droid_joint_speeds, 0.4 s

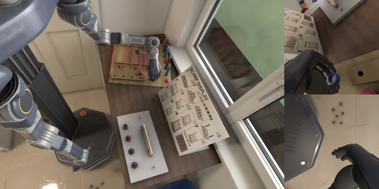R joints 72 1 -72 17 -11 -38 31, 66 -224 464, -81 12 -58, 50 -38 -78, 96, tips 15 -12 123, 21 106 124, 4 106 125, -13 107 122, -28 104 102. L joints 75 36 -65 64 70 -79 -87, 435 360 780, 0 0 -100, -47 88 0, 22, tips 15 -28 124, 21 -64 125, 4 -65 126, -12 -59 122, -27 -61 109. Torso joints 636. Base. Camera 425 -333 1656, -1 53 -85, 97 22 12

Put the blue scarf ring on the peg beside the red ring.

[0.10, -0.03, 0.05, 0.02, -0.12, -0.01, -0.04, 0.00, 0.000, 0.000, 0.000, 0.000, 0.000, 0.000, 0.000, 0.000, 0.000, 0.000, 0.000, 0.000, 0.000, 0.000, 0.000, 0.13, -0.22, -0.21, 0.70, -0.26, -0.02, 0.65, 0.92, 0.000, 0.000, 0.000, 0.000, 0.000, 0.000, 0.000, 0.000, 0.000, 0.000, 0.000, 0.000, 0.000, 0.000, 0.000, -0.002, 0.000, 0.000, 0.000]
